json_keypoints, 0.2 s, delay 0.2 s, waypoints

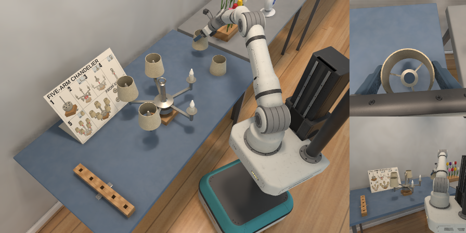R -52 -780 143, 31 -55 -77, -87 -49 0, 85. Base. Camera 676 426 1157, -25 -56 -79, -90 43 -2
{"arm": {"points": [-89.3, -713.3, 236.4, -6.4, -753.7, 143.3, -98.1, -805.4, 143.5]}, "base": [0.0, 0.0, 0.000]}

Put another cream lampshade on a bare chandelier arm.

{"arm": {"points": [-66.5, -668.2, 311.0, 22.8, -687.3, 218.1, -49.8, -758.2, 218.2]}, "base": [-0.2, 0.0, 0.000]}
